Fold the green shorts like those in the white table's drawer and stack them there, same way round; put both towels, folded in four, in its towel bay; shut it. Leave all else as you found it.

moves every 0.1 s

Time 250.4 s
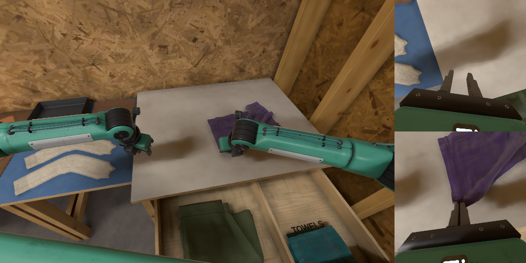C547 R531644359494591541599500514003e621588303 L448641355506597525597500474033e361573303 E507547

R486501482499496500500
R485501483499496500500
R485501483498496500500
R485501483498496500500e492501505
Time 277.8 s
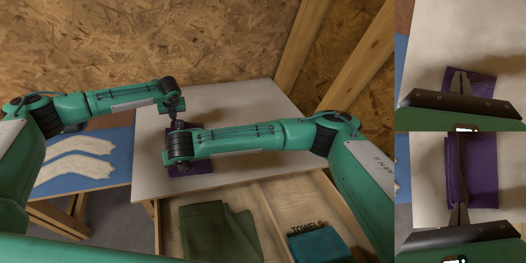C547 R483640342489591539596500528003e581580323 L470640403493593537598500519004e398575331 E507547

R490515498 L490515499
R492511498 L492511498
L496505498
hold
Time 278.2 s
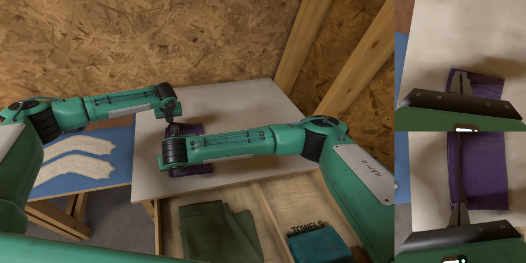C547 R479645342489591539596500528003e578584322 L467645403493593537598500519004e396578330 E507547

R502499499
Re500497501
L501499499
hold
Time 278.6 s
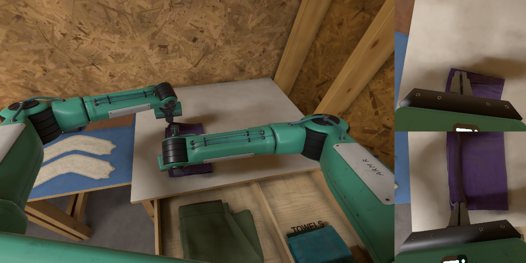C547 R479645342489591539596500528003e578583323 L467645403493593537598500519004e396578330 E507547

hold
hold
R502499498 L502498498
hold
hold
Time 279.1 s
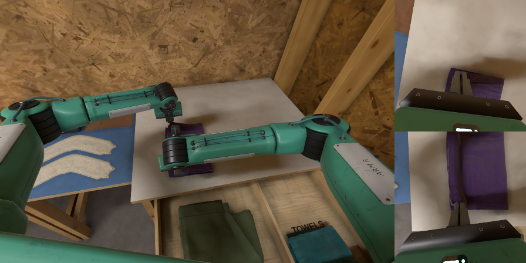C547 R479645342489591539596500528003e578583323 L467644403493593537598500519004e396578330 E507547

L501499499
hold
L501499499
hold
R499503498 L499502499
R496507497 L497507499
R494509497 L495509499
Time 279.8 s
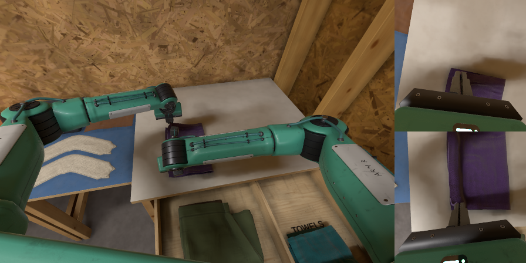C547 R478646341489591539596500528003e577584323 L466646403493593536598500519004e396579330 E507547

R494509498 L495509498
R494509498 L495509498
R494509497 L495509499
R496509497 L497508499
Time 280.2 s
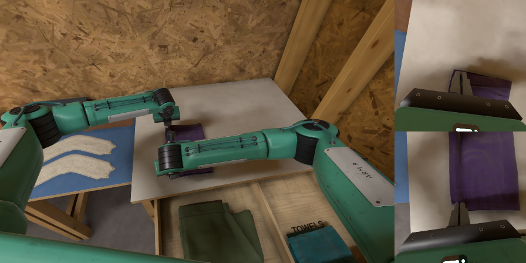C547 R475651341489591539596500528003e574587322 L464651403493593537598500519004e395581328 E507547

R498510498 L498509499
R499510498 L499509499e503502501
R499509497 L499509499
R499505498 L500505499
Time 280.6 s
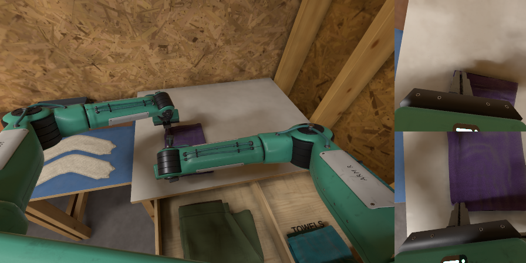C547 R474656340489591539596500528003e572590321 L463655403493593537598500519004e395582328 E507547

R500501499
hold
hold
R501499499500500500527 L501500499500500500526
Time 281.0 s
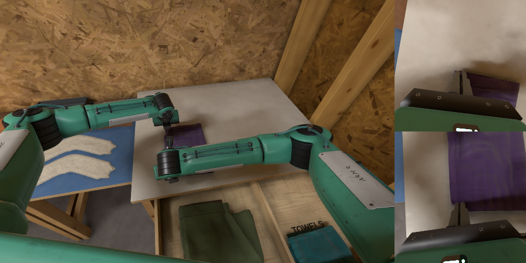C547 R474656340489591539596500528004e572590321 L463656403493593537598500519004e395582328 E507547

hold
hold
hold
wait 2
R501493499e500494502 L500492499
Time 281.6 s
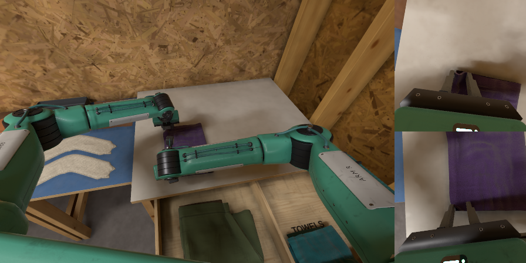C547 R474656340489591539596500528030e572590321 L463656403493593537598500519030e395582328 E507547

R501487499 L500486499
R500484499 L501483499
R502484499500499500500 L501483499
R507484501500496499500 L500483497500504501500
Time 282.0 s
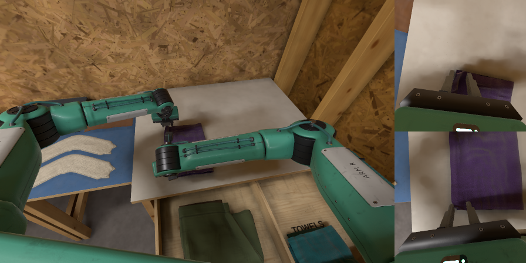C547 R474650340489591539596500528030e573586322 L463650403493593537598500519030e394580328 E507547

R513483502499492499500 L499483495500509501500
R516482502499491499500 L499482494500510501500
R517482502499491498500 L499481494499510501500
R517483502499490498500e518481501 L499481494499510500500
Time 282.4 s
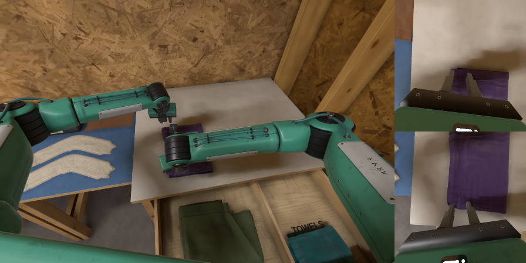C547 R481643341486592536591498540030e581580323 L462642401497593537600501505030e390576327 E507547

R515484502499491498500 L498484494499509500500
R509490500499495499500 L499490496500506500500
L500496498500502500500
L501499499
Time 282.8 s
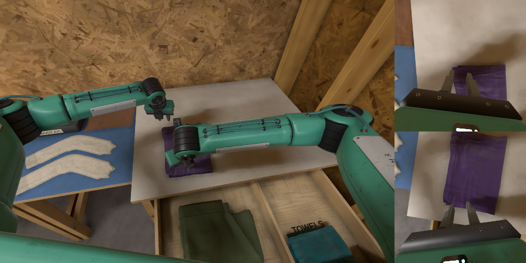C547 R484638342484593534588497548030e585575323 L461638400500593536600501496030e387574326 E507547

hold
R502499500500499500532 L501498498500501500532
R508498504500493499500 L501497495500506501500e499496500
R514497509499488498500 L501496491499512501500e495493498
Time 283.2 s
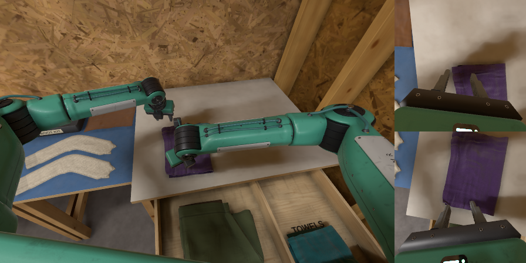C547 R486638343483593533585497552060e587575323 L462638399501593536600502492061e386573325 E507547

R518496512498486498500 L501496488499515501500e493497496
R518496512498486498500 L501496488499516501500e492499495
R517496512499486497500 L500496489499515501500e492498495
R517497511499486497500 L501496489499515501500e495497497
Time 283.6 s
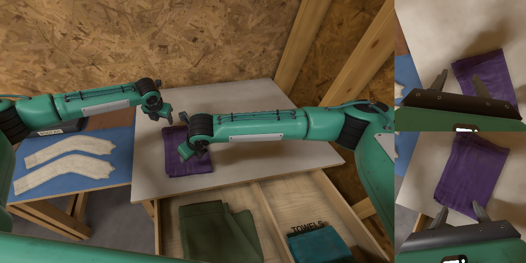C547 R493637349480594527572495569062e595570321 L461637394508594533595503469062e382571323 E507547

R518497512498486497500 L501496489498515501500
R518496512498486498500 L501496488498515501500
R518496511498486498500 L501496488499515500500
R518496511499486497500 L501496488499515500500
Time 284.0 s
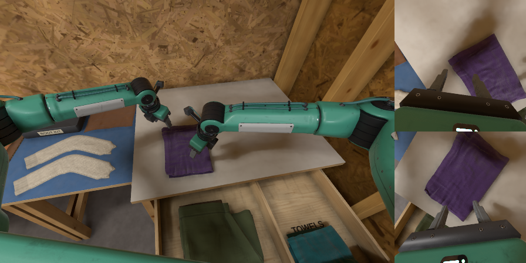C547 R501636354479596519555495583062e601567319 L462636390514595528585503448062e379570321 E507547

R517496511499486497500 L501496488499515501500
R516497512498486498500 L501496488499515501500
R511500513498486498500 L502499489499514501500
R504502513499487497500 L504502488499514501500
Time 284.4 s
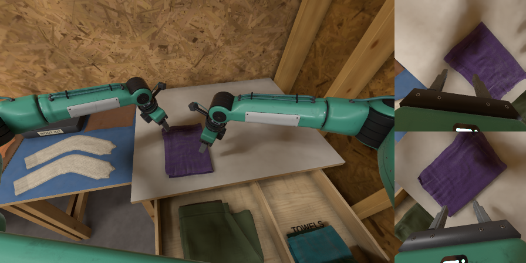C547 R507635361479597513535496593062e603566318 L462635385519595523571503430062e376570319 E507547

R501503513499487497500 L505503488499514501500
R501503514499487498500 L505503488499513501500
R502503514499488498500 L505503488498513500500
R502503513499488498500 L506502488498513500500e502499502
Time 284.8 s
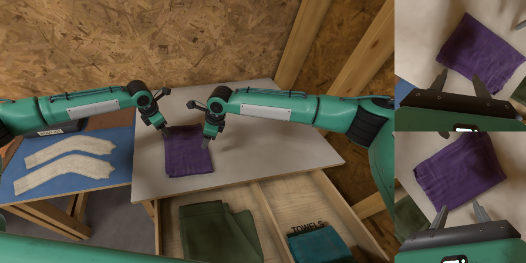C547 R507637367481598507516496599062e599567320 L464637380522596516554502416062e376571318 E507547

R501502513499488498500 L505502488499513501500
R502502514499488498500 L505502488500513501500
R502503514499487498500 L505503487499513501500
R502503514499487498500e482501506 L505503488499514501500
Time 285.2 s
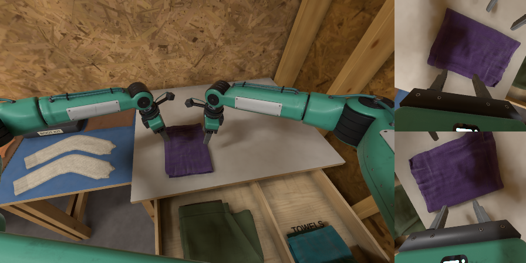C547 R507638374483599501497498600062e594568322 L466638375523597511536501407062e376570319 E507547

R502503514499488497500 L505503488499514501500
R502502513499489498500 L504502488499512500500
R501501507499493499500 L503501493499507500500
hold
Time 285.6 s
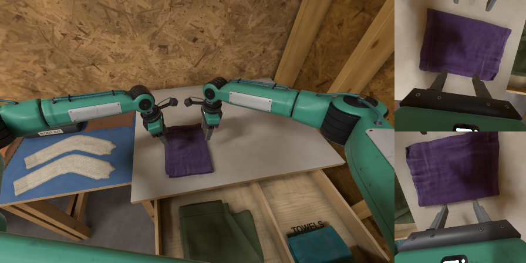C547 R508640379486599497481501598062e588569323 L468640371524597505520500402062e377571319 E507547

hold
R502499498501500500500 L501498498
hold
hold
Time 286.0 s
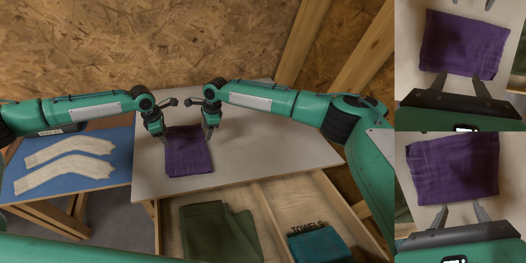C547 R508640379486599497481500598062e588569323 L468640371524597505520500402062e377571319 E507547

R499507498 L502507500
R497515497 L503516500
R497519496 L504519500
R498518496 L504517500
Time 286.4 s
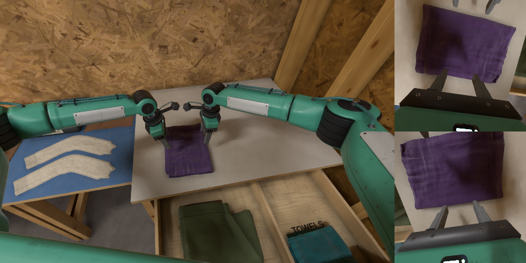C547 R507646378486599497481500598062e586572323 L468646372524597505520500402062e379574320 E507547

R498517495 L504517500
R497516495 L503517500
R498514497e494506500 L502514500
R500512498 L501511499e505503503
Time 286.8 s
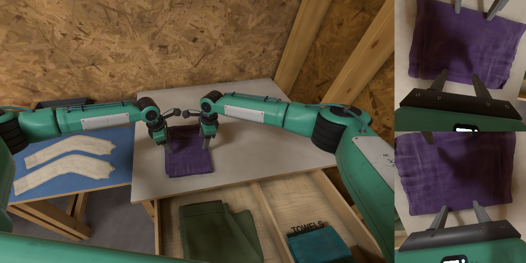C547 R505653377486599497481500598062e585576323 L469653372524597505520500402062e380578320 E507547

R501510499 L501510498
R501510499 L501509499
R501510498 L501510499
R501509498 L501509499
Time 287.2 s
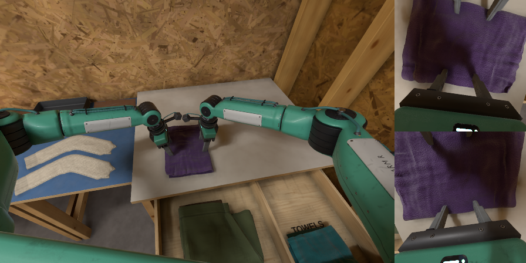C547 R505658377486599497481500598062e584578323 L469658372524597505520500402062e381579321 E507547

R501506499 L500505499
hold
hold
hold
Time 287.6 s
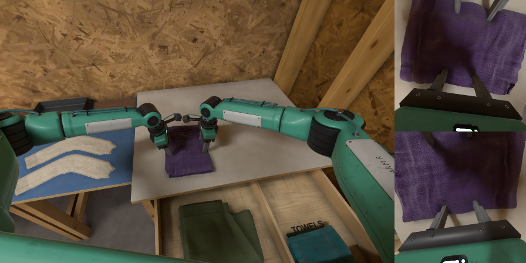C547 R505659378486599498481500598062e583579323 L469659373524597505520500402062e381580321 E507547

R501504499499500500490 L501502499500500500490
R501504499499500500490 L501502499500500500490
R501504499500500500490 L500503498500500500497
R501504498
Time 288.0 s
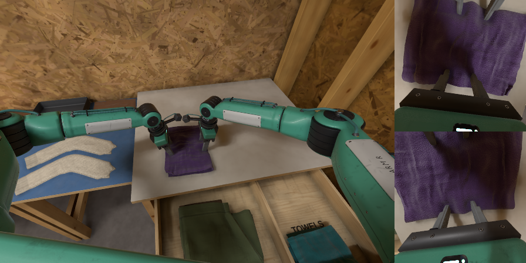C547 R505659378486599498481500598051e583579323 L470659373524597506520501402052e381580321 E507547

R501504498500500500497
hold
hold
L500502499
hold
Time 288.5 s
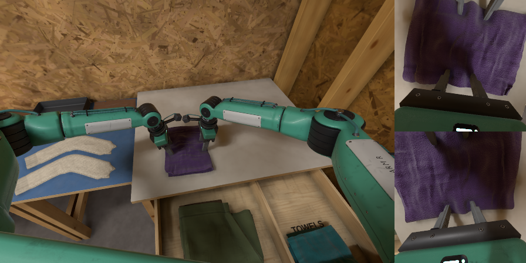C547 R505659378486599498481499598049e583579323 L470659373525597506520501402049e381580321 E507547

hold
R501504498499500500490 L500502499499500501490
hold
R501504499500500500497 L500503498500500500497
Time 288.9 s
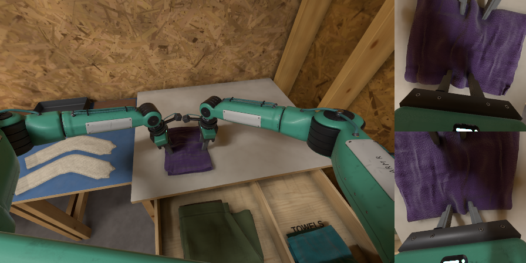C547 R505659378486599497481500598036e583579323 L469659373524597505520500402037e382580321 E507547

hold
R502504498
hold
hold
R501504498499500499490 L500502498499500501490
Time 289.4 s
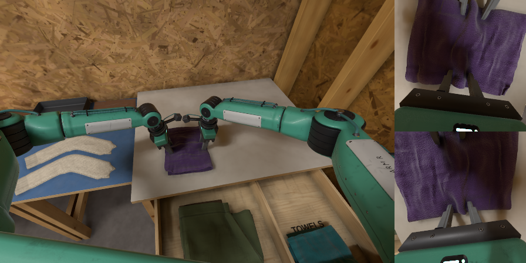C547 R505659378486599498481500598028e584579323 L469659373524597505520500402028e381580321 E507547

hold
hold
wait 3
R501504498500500500490 L501502499500500500490
hold
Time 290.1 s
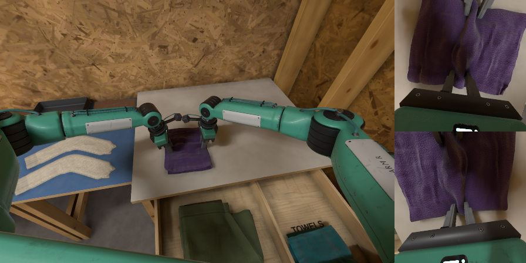C547 R505658378487599498481500598019e583579323 L470659373524597505520500402019e382580321 E507547

hold
hold
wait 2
R501504498499500500491 L500503499500500500491
R501504498499500500491 L500503499500500500491
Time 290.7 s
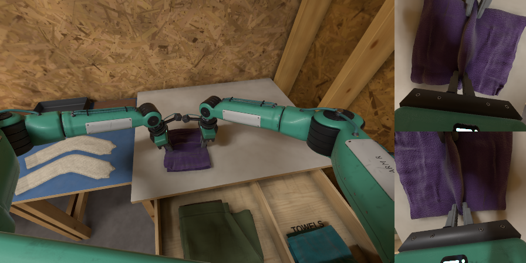C547 R505658378487599497481500598013e583579323 L470659373524597505520500402011e382580321 E507547

R501505498500500500494 L500503499500500500494
R501505498500500500494 L500503499500500500494
R501505498499500500495
R501505498499500500495
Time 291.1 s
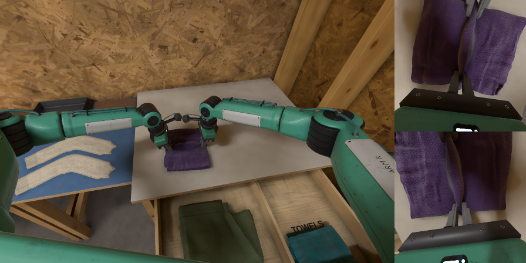C547 R505658378487599497481500598011e583579323 L470659373524597505519500402009e381580321 E507547

R501505498500500500495
hold
hold
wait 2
R501499499 L500497499
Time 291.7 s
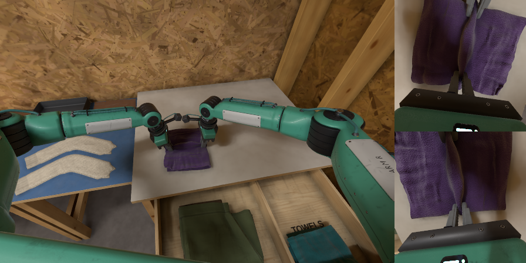C547 R505658378487599498481499598010e583579323 L470659373525597505519500402009e381580321 E507547

R501494499 L500492499
R501490499 L500488499
R501486498 L500485498
R501485498 L501485498
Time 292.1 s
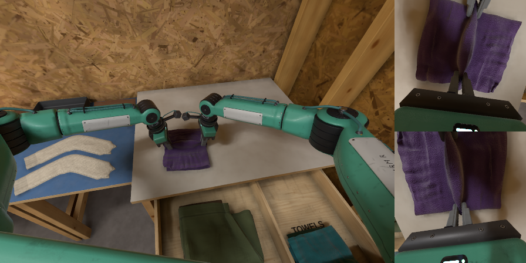C547 R505655377487599497481500598009e584577323 L469654372524597505520500402009e380578320 E507547

R501484499 L501485498
R501482500e501490501 L501482499
R501478500e502487501 L500478499
R501476499e502488501 L500476498
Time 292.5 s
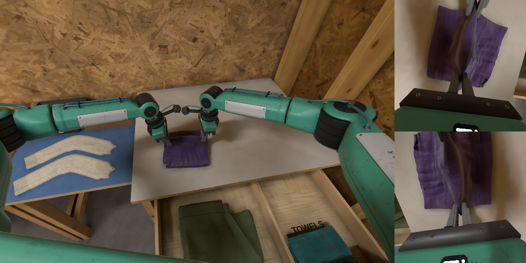C547 R505647377487599497481500598009e586572323 L469647372524597505520500402009e379575320 E507547

R501476499e501490501 L500475498
R501476500e499489502 L500476498
R501476500 L501476498
R501476500 L501476498e500488502
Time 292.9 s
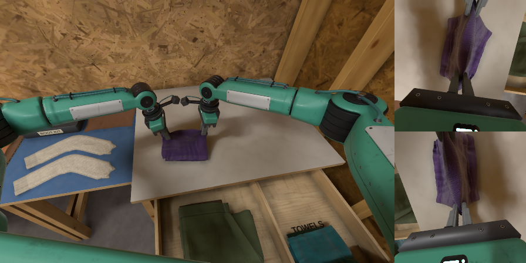C547 R505636378487599497481500598009e587566324 L469636371524597505520500402009e378570320 E507547

R502476500 L501475499500500501500
R502476500 L501476498
R501476500 L501476498
R501476500 L500476498
